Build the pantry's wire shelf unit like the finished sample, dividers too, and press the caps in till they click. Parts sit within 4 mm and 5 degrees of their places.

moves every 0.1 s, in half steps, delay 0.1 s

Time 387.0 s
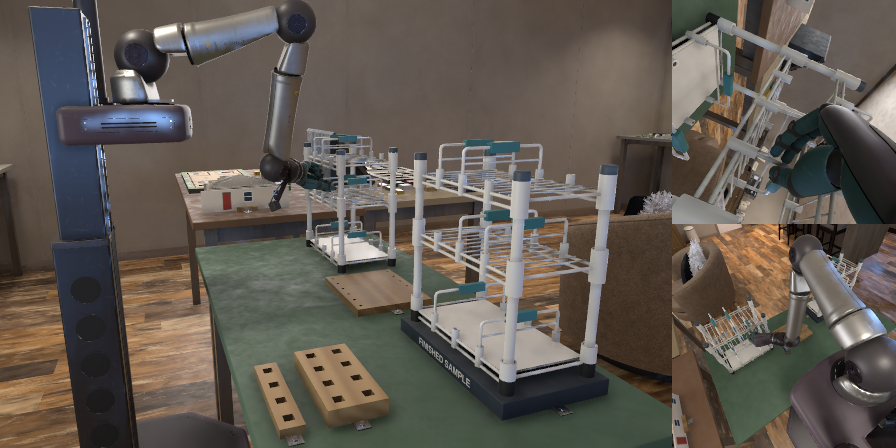C513 R495560623588533533465500594008t515536625i524559626m507559626r490541564l478539558e477455562

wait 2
Ri500501500m500501500
R498498496
hold
R496496496i500501500m500501500
R492496495
R488494495
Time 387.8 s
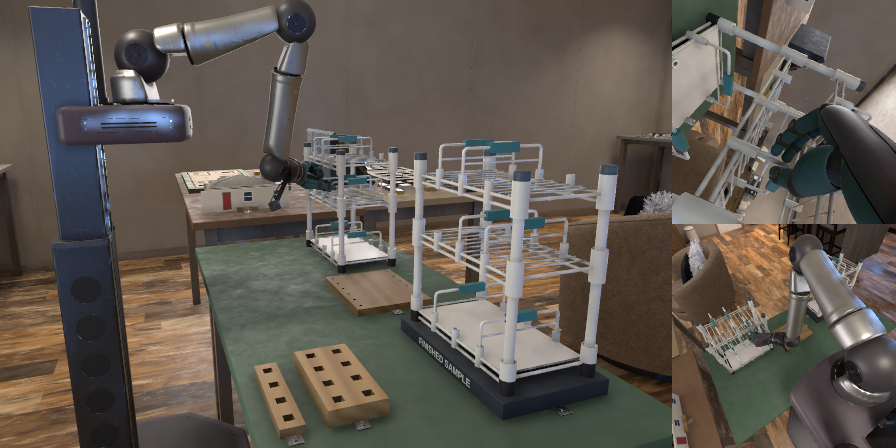C513 R495560622588533533465500594010t515536625i524561626m507561626r490541564l478539558e477455562

R483494492i500501500m500501500
R477490491
R469488487
R461486486i500501500m500501500
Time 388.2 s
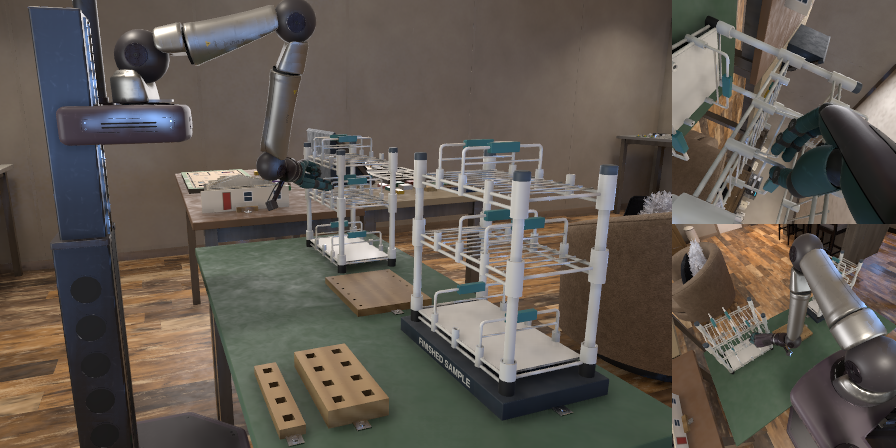C513 R493559621588533533465500594011t515536625i524562626m507562626r490541564l478539558e477454562

R465486486
hold
Ri500501500m500501500
hold
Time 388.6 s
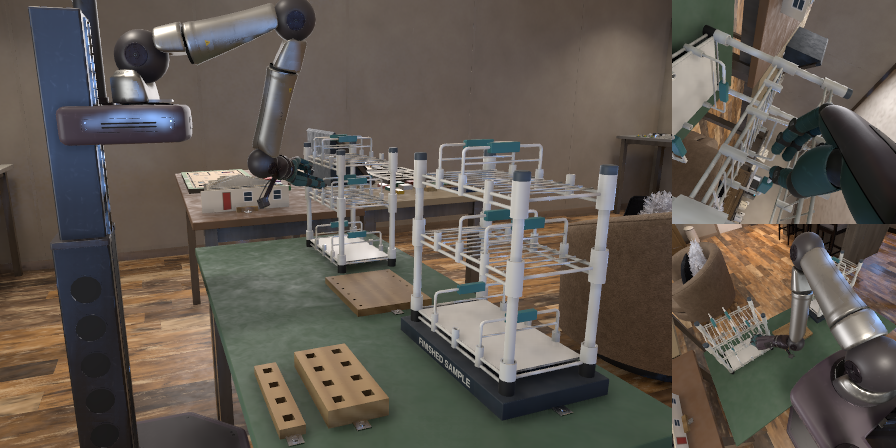C513 R488557620588533533465500594012t515536625i524563626m507563626r490541564l478539558e477453561

hold
R490500519t500493500i500501500m499501500r500500502l500500502
R482500540t500492500i500502500m499502500
R470500569
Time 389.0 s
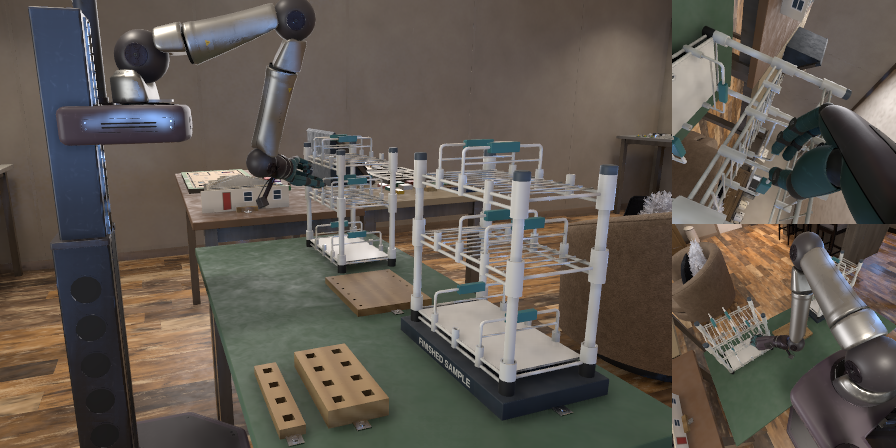C513 R487557621588533533465500594016t515533625i524564626m506564626r491541565l478539559e477453562

R465498583m500501500l501500500e495516550
R465498583r500499500e495514548
R470498569
R479498544
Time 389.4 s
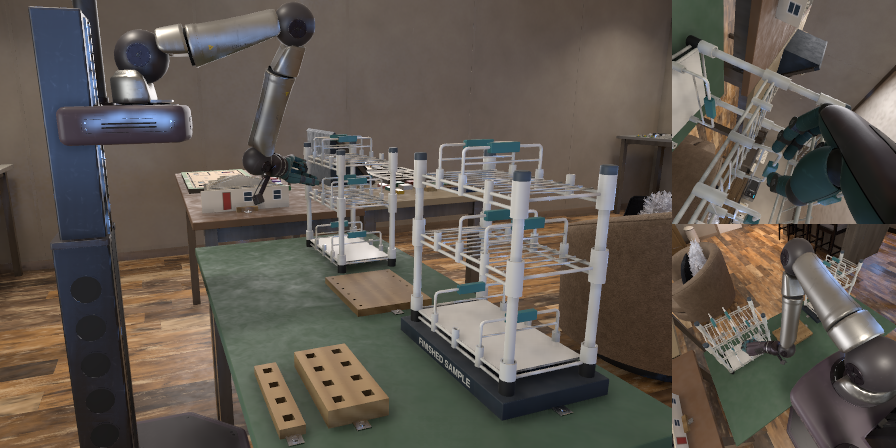C513 R483557633588533533465500594022t515529625i524565626m506566626r491540566l479539559e476456569

hold
R495498508
hold
hold
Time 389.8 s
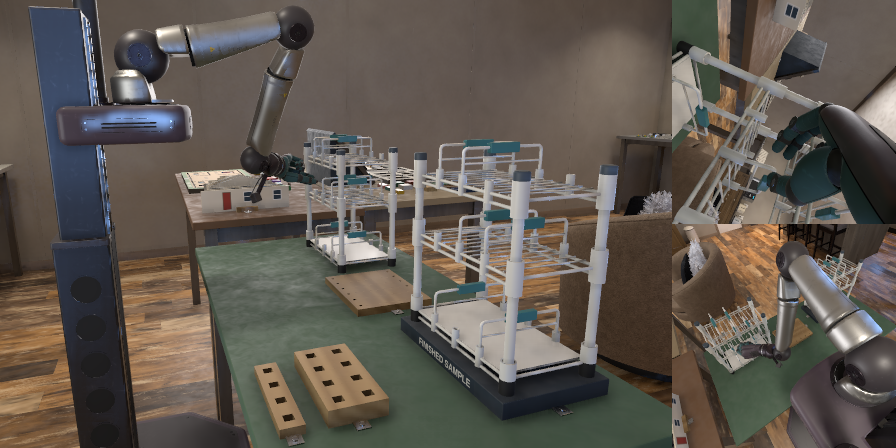C513 R481557638588533533465500594022t515528625i524565626m506566626r491540566l479539559e476457573

hold
R512502501
R524506503
R533510508
R535512510
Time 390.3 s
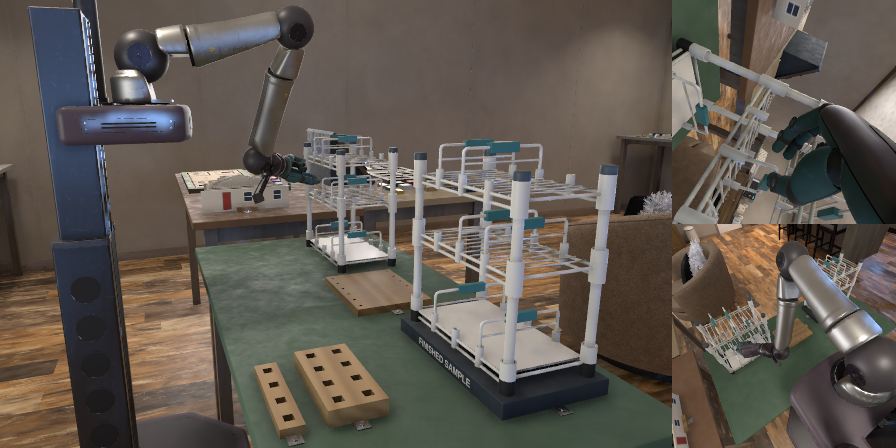C513 R483558638588533533465500594022t515528625i524565626m506566626r491540566l479539559e476457573

R533512510
R525510507
R518504504
hold
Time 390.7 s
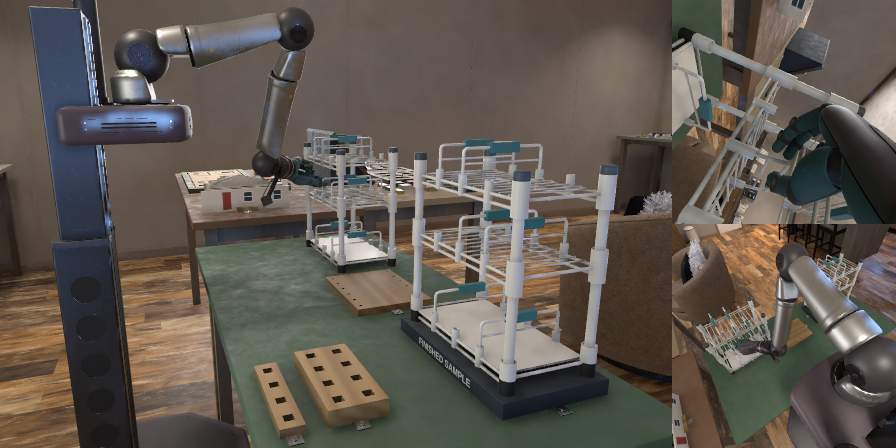C513 R488560640588533533465500594022t515528625i524565626m506566626r491540566l479539559e476458573

hold
hold
hold
R498500498t500507500i500493500m500494500
hold
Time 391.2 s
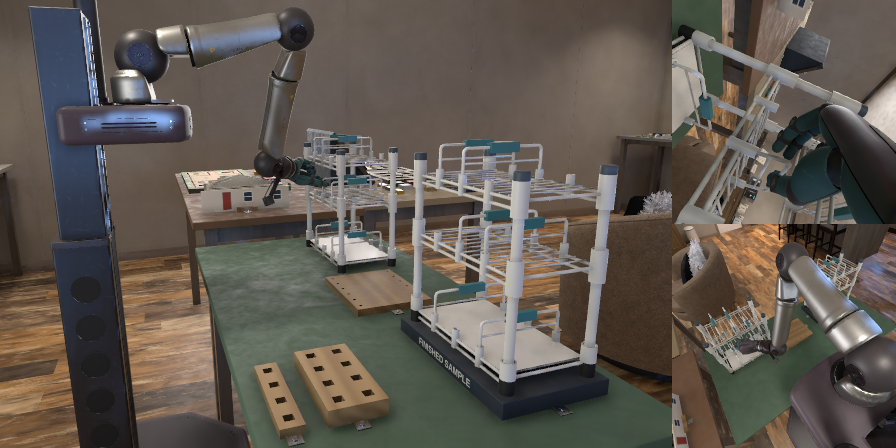C513 R489560640588533533465500594022t515529625i524565626m506565626r491540566l479539559e476458573

Rt500507499i500492499m500494499
Rt500507499i500492499m500494499
Rm500495500
Rt500501500m500496500
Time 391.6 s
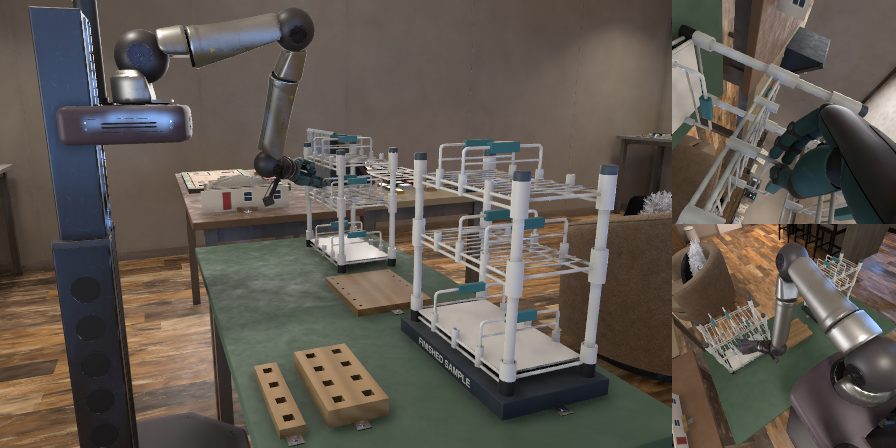C513 R489560640588533533465500594004t515537625i525555626m506557625r491540566l479539559e476458573

R498498498t500499500i499500500m500495500
Rt501502499i499498499m500499499
Rt500504499m500501500r500500499
Rt500504499l500500499
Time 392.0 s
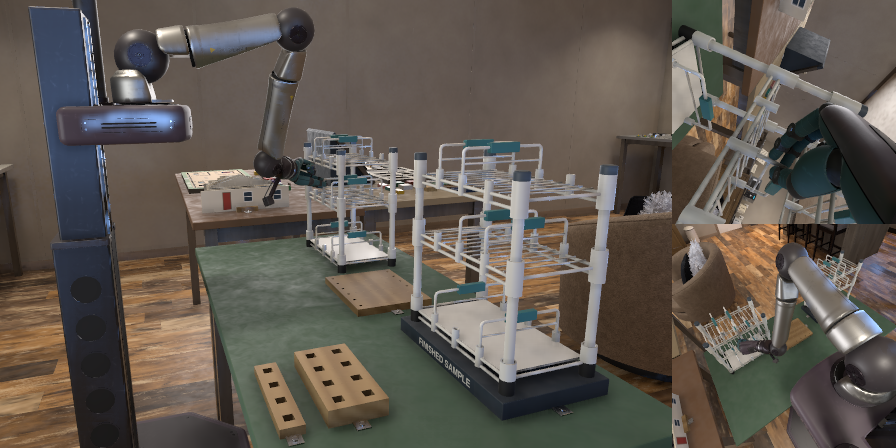C513 R489560640588533533465500594003t515536625i524555626m506554625r491540566l479539559e476458573

R498498496
hold
hold
hold
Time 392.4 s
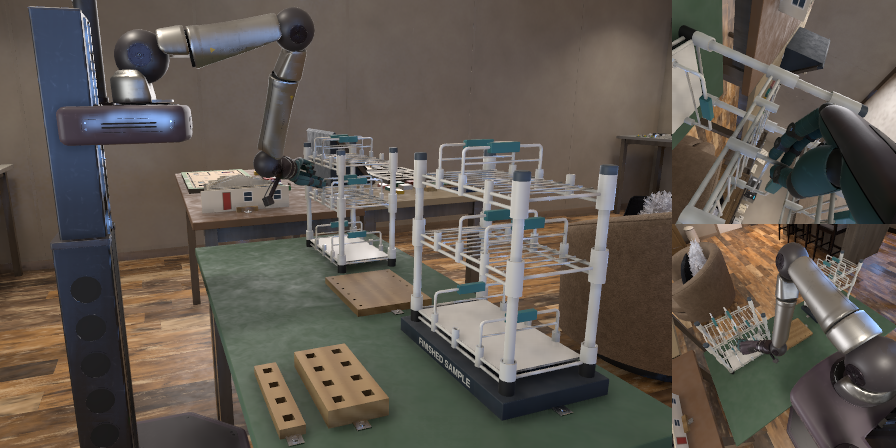C513 R489560640588533533465500594003t515537625i524555626m506555626r491540565l479539558e476458573

hold
Rt500502500i500499500r499501499l500500499
hold
hold
Ri499498499
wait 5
Rt501499500i500501500m500501500
hold
hold
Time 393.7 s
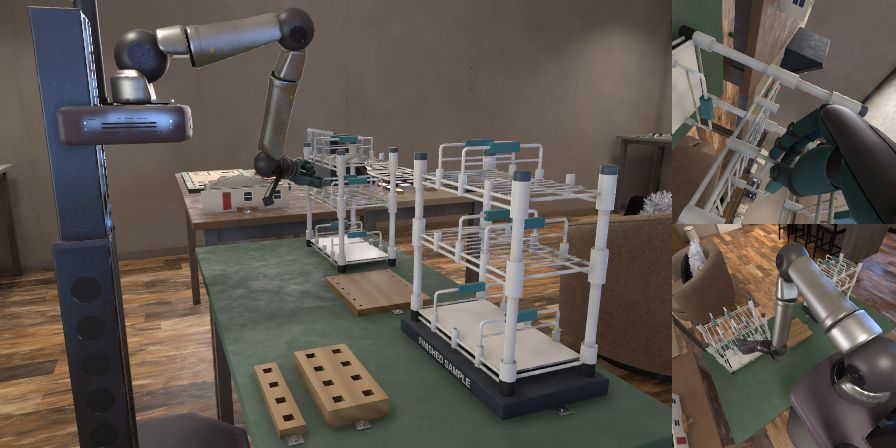C513 R489560640588533533465500594004t515537625i524556626m506556626r490541564l479540558e476458573

Ri500501500m500501500
hold
hold
Ri500501500m500501500
Rt499500500
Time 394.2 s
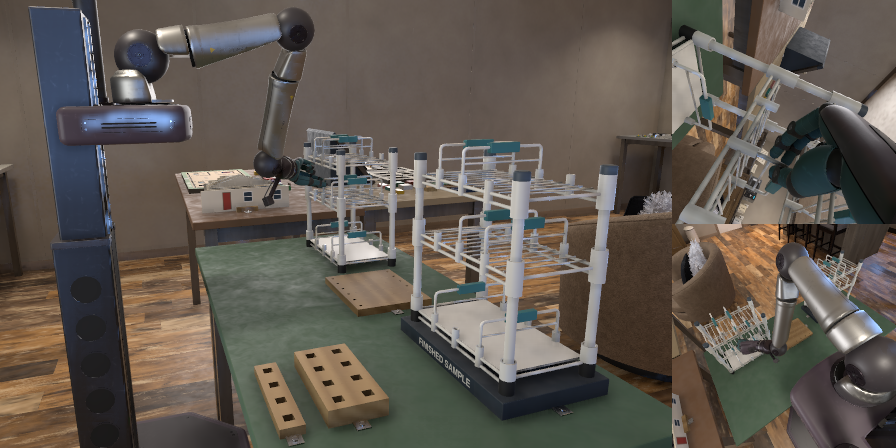C513 R489560640588533533465500594006t516536625i524557626m506557626r490541564l479540558e476458573

hold
Ri500501500m500501500
hold
hold
